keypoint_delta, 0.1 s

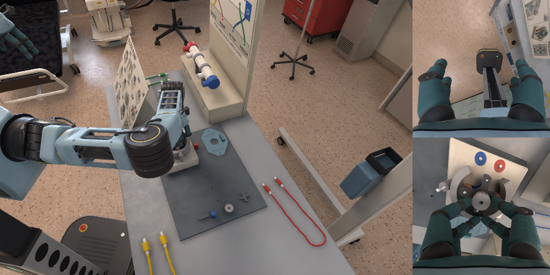R -108 732 602, 0 100 0, -64 0 77, 28, tips 19 -22 131, 19 22 131, -19 7 127, -19 -9 127. L -694 492 802, 0 100 0, 99 0 -16, 112, tips 19 66 131, 19 -66 131, -19 -66 131, -19 66 131. Base. Camera 848, 0 78 63, 100 0 0

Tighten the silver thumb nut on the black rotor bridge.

R490500507520500525478500475t500499500i500502500m500502500r500498500 L500500500500500500500500500 B500500500
